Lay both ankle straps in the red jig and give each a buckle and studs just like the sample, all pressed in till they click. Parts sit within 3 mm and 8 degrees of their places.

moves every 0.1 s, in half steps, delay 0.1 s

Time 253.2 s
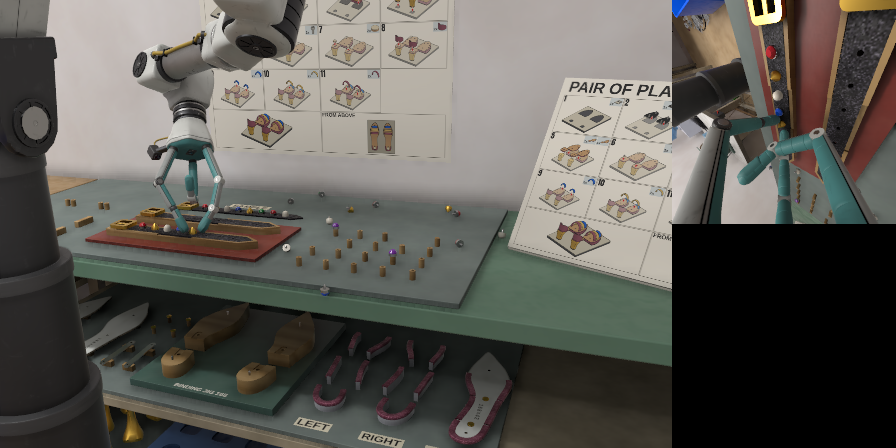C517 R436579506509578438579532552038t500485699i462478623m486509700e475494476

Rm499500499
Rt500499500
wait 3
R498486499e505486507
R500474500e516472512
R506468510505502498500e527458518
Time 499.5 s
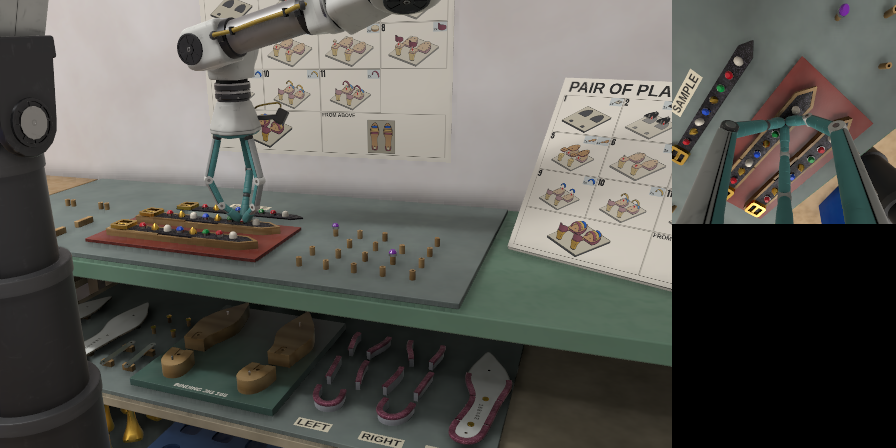C517 R455578518500600501479501402002t500495698i508505699m495504698e521481459

Rt500509499i482489494m512488498
R500526496t500510498i479488492m514486496
R502494496
R499464497
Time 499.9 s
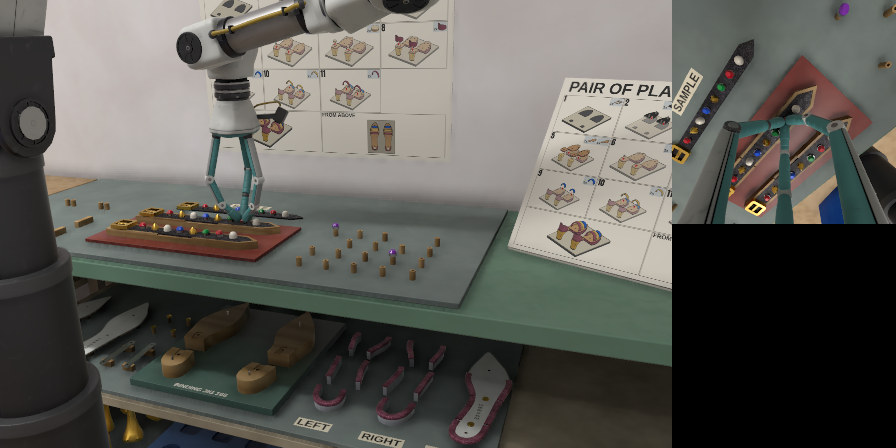C517 R455578518500600501479501402001t500495700i509504700m496504700e521481459

R477464507e497478516
R456476517t500501497i497499497m502501495
R454494513t500502497i499500498m503502496
R470508508t500502498m503501497
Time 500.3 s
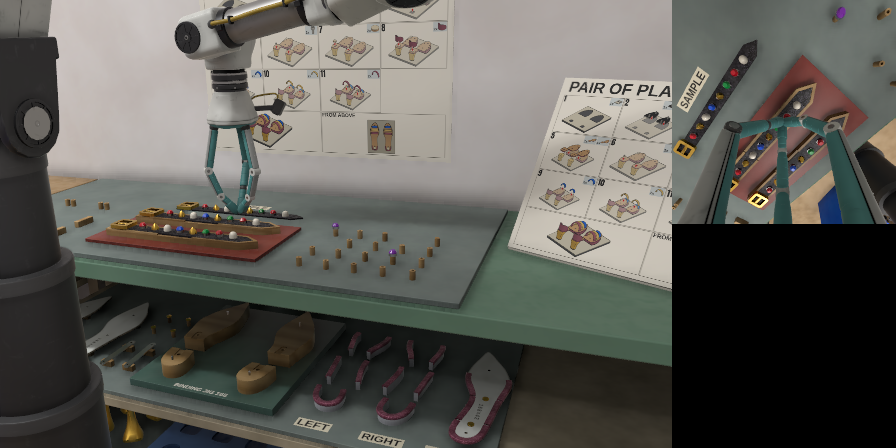C517 R453574519500600500479500402000t500494701i504502699m494500701e520479461

R488518503m503499499
R496528498
R499538497
R498540499
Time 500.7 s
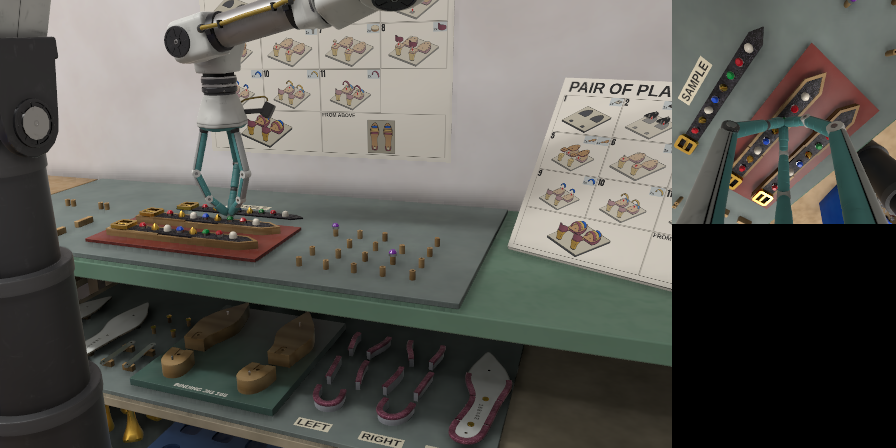C517 R450576521500600500479500402000t500494699i505503699m494503699e517480463

R498536499t500502499i495497499m505498498
R499534497t500503499i492494499m508496498
Rt500505500i488491499m511494498
Rt500506500i488490499m514492497
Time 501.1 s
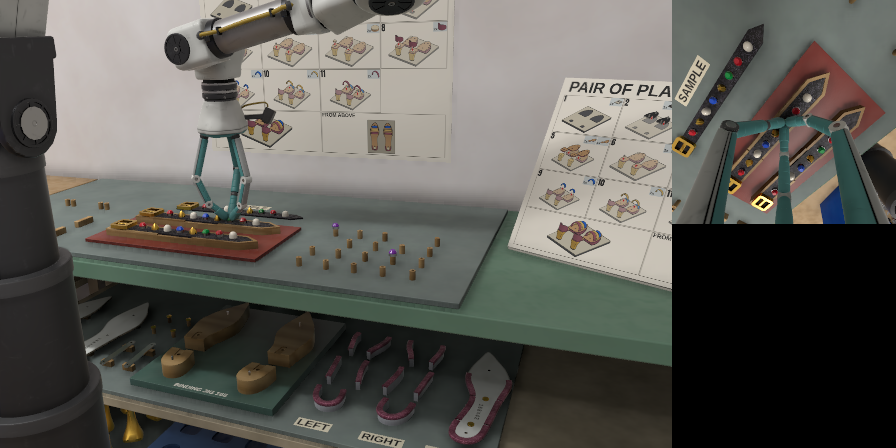C517 R450578521500600501479501402001t500495698i507505698m494504698e516482463

Rt500507499i488489499m516490496
Rt500508498i486488497m517489495
hold
R499510497
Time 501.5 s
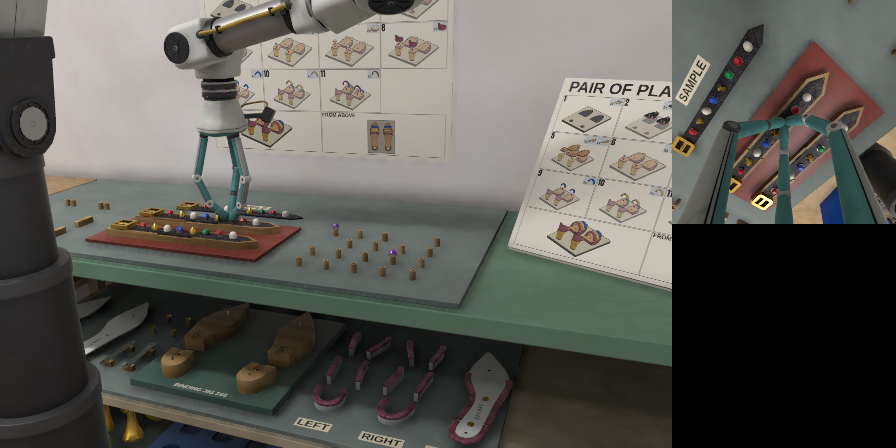C517 R449578521500600501479501402000t500495700i507504700m495503700e516481463

R499474497
R485462504
R464470516t500502498i495499495m503500496
R453486515t500502498i496501496m501500497
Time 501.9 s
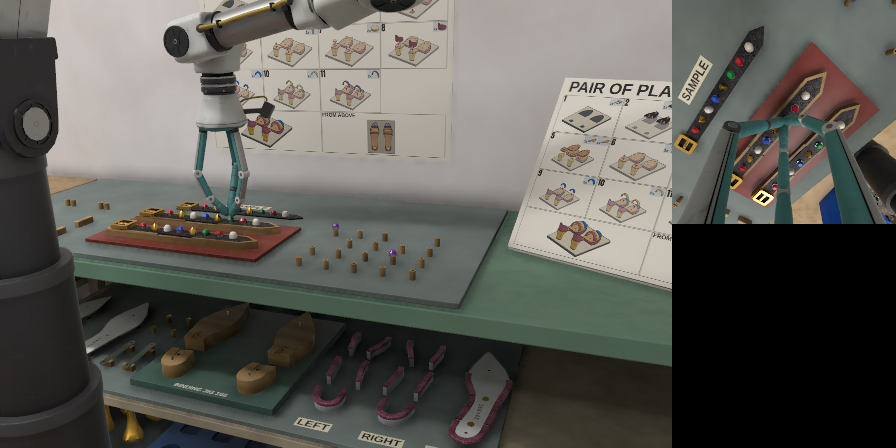C517 R449575521500600500479500402000t500494700i506501701m496501700e517480463

R463502511i497501497
R482514505
R494524499
R499534497
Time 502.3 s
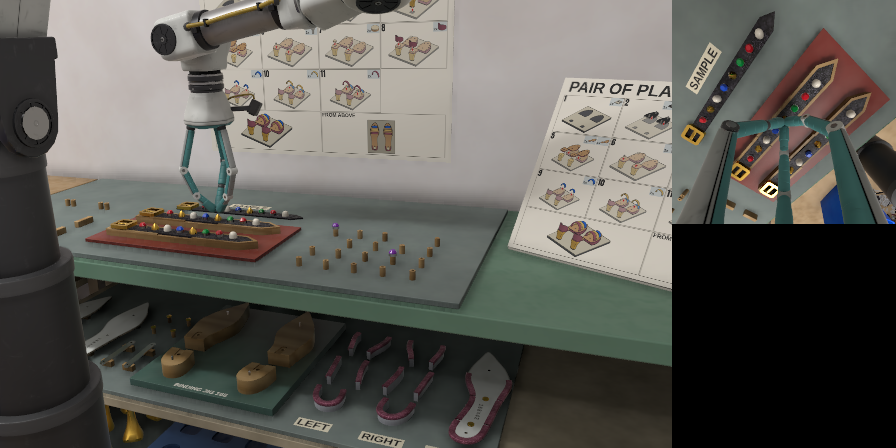C517 R444575523500600500479500402000t500495699i506503699m495503699e512481466

R499542497
R498538499t500501500i497498499
Ri494496499m504496500
Rt500502501i489493497m507493499
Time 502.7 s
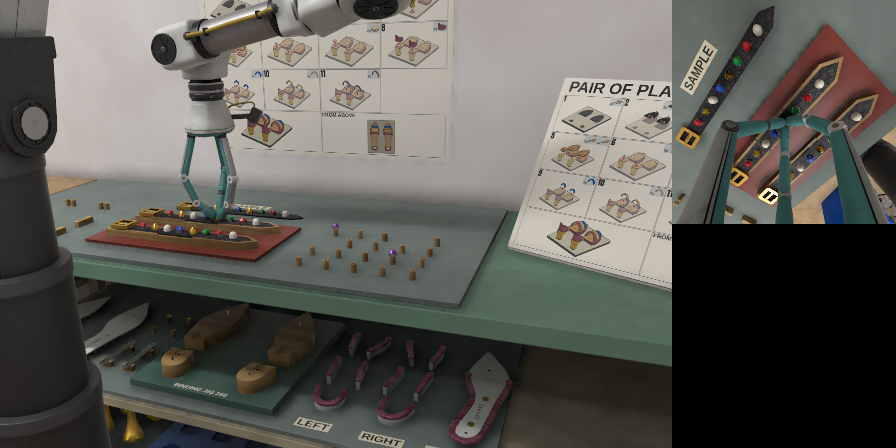C517 R443578523500600501479501402001t500495698i507505699m494505698e512483466

Ri485490495m510490498
Rt500503501i482488494m513488497
Rt500505501i482487494m515486496
R500520496t500506500i481487493m517486494
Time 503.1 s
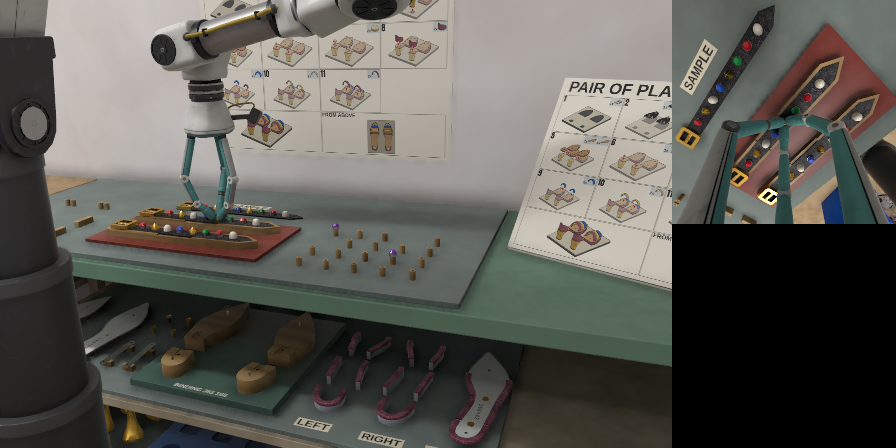C517 R443578523500600501479501402001t500494699i508504699m494503700e511483466

R501488498
R496460500
R475462510
R456476517t500503497i497501497m502502496
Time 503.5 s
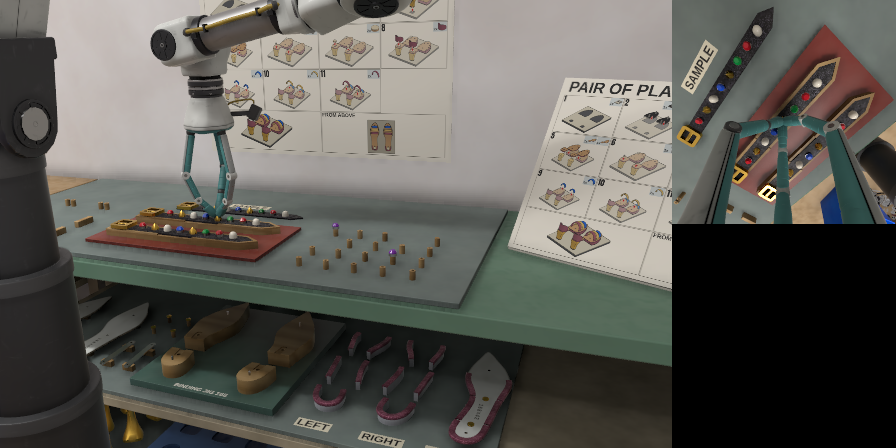C517 R443576523500600500479500402000t500494701i502499699m497499700e512482466

R456496512t500503497i500504499m501503497
R471508508i500503499
R488518503
R496530498m503499499
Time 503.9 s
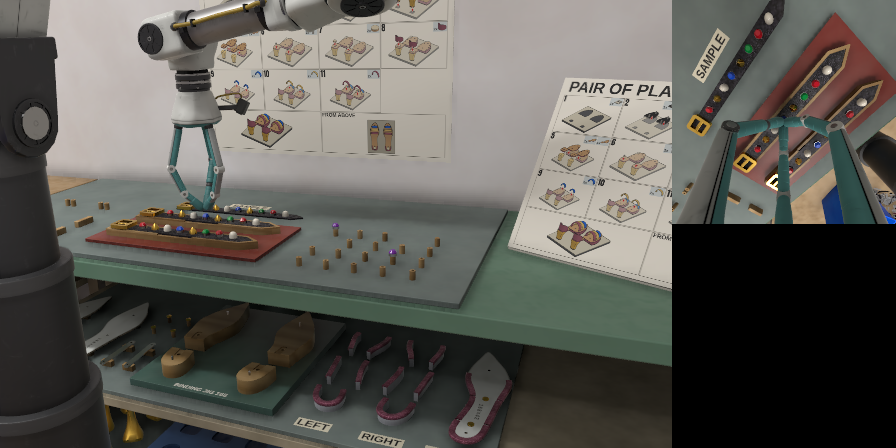C517 R438575525500600500479500402000t500494700i505503698m494503699e508482469

R499540497i498499500
R499542497
R499538497t500503499i496497500m506498499
Rt500505499i491494499m508496498
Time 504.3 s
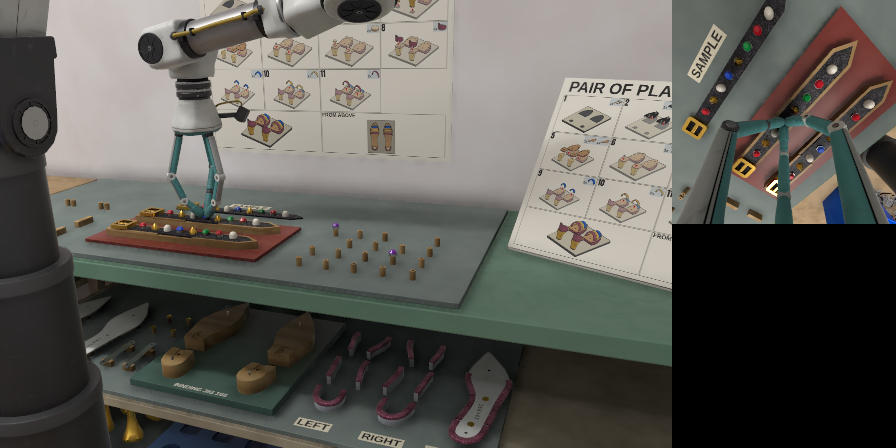C517 R437578526500600501479501402001t500494699i507504698m494503698e507483469

Rt500506499i487491498m511494498
Rt500508498i486490498m514493497
Rt500509498i486489497m517491496
R499532497t500510497i484488496m518490495
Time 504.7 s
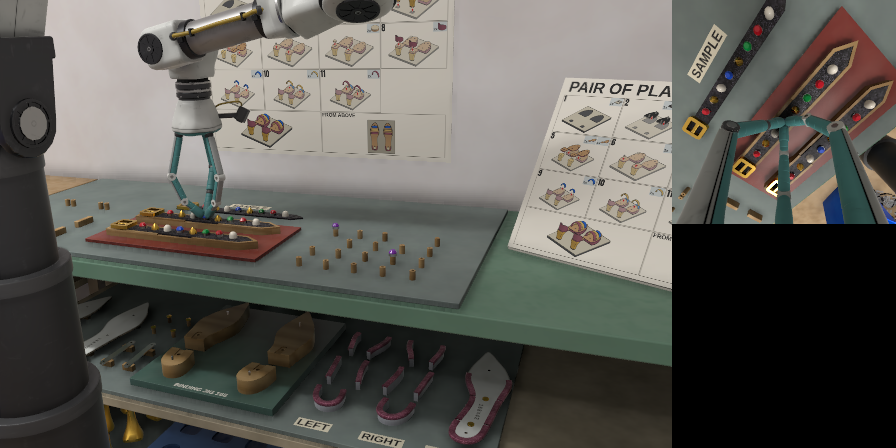C517 R437578526500600501479501402001t500495699i507504699m494503699e506484469

R499508497
R499472497e513480502
R485462504
R463470513t500501499i494499495m504500496
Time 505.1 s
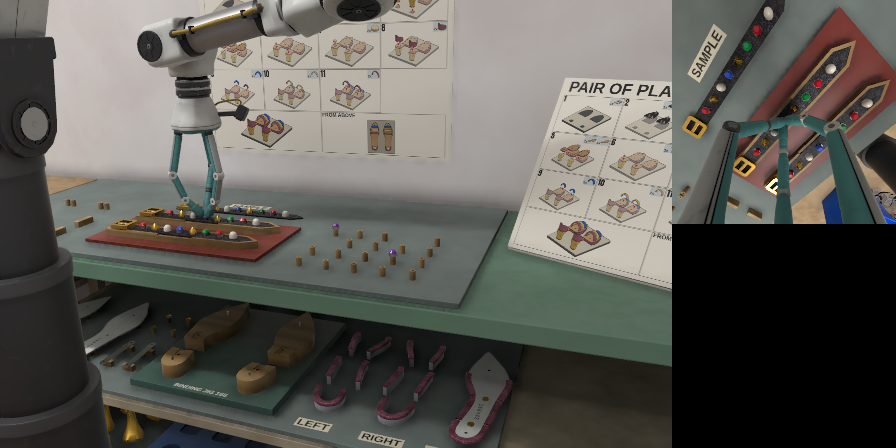C517 R437576525500600500479500402000t500496699i506502701m496502701e506483469

R453488515i496500496m501500497
R463502511t500501499i497500496
R482514505i497498498
R494524499
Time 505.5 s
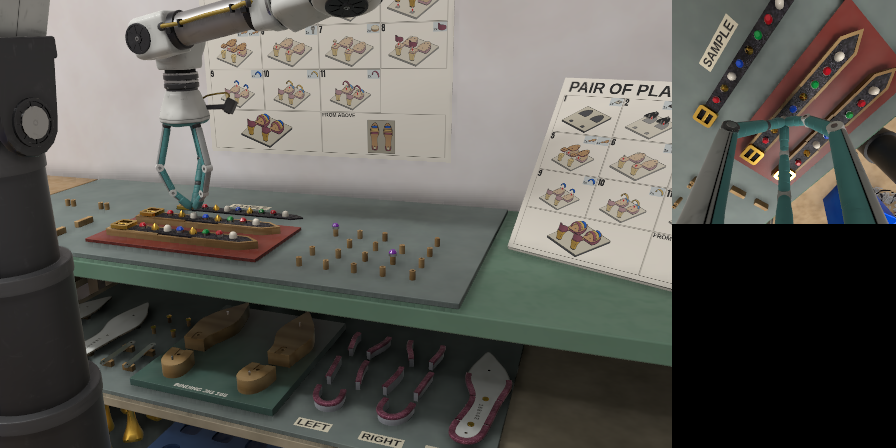C517 R432574528500600500479500402000t500495698i506504699m494504699e502482472

R499534497
R498540499
R498536499i496498499
Rt500500501i492496498m505494498
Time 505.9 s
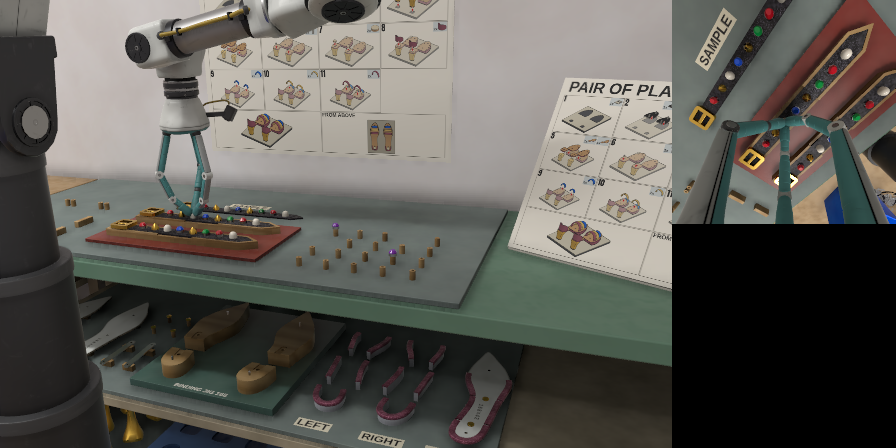C517 R431578528500600501479501402000t500496698i507504698m494505698e501483472

Rt500500502i488493497m508491497
R500530496t500499504i485490497m510488497
Ri484490496m512486496
Ri483489495m514484495
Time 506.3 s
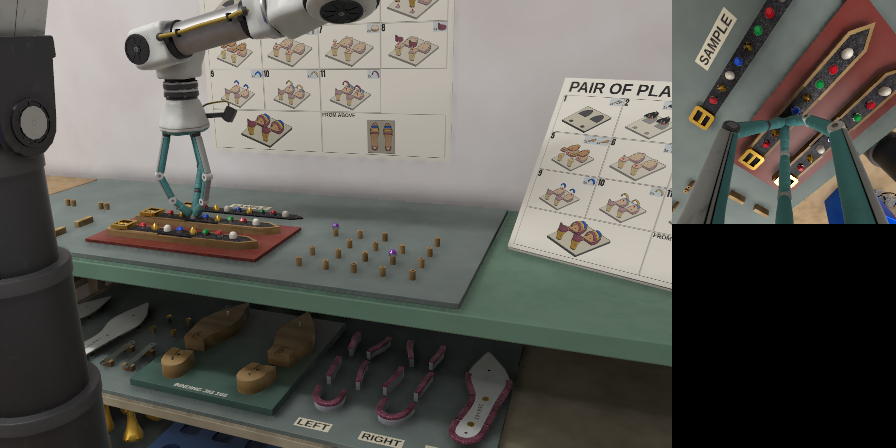C517 R431578528500600501479501402000t500495700i507504699m495504699e501484472

R499524497t500502501i480488493m516483493
R499492497
R496464500
R475466510
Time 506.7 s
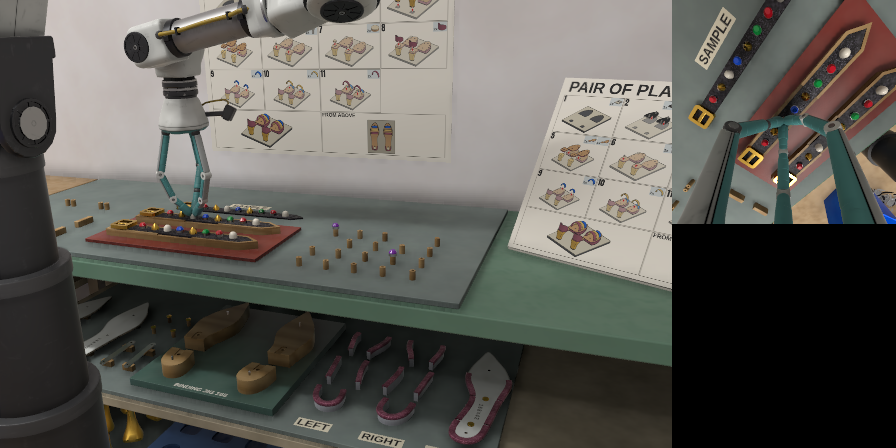C517 R431577527500600500479500402000t500493702i506501701m495500700e501484472

R455478518t500504496i497502497m502504498
R455498514i499504498m503506498
R470508508t500506496i499503498
R490520502m503500499
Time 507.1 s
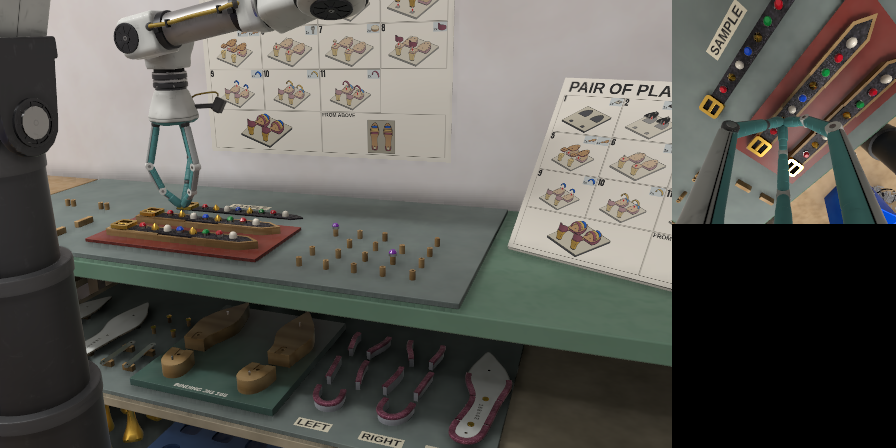C517 R426574530500600500479500402000t500494699i505503699m494502699e497482475

R496530498
R499540497i498498499
R498540499
R499536497t500502499i495497498m504498498
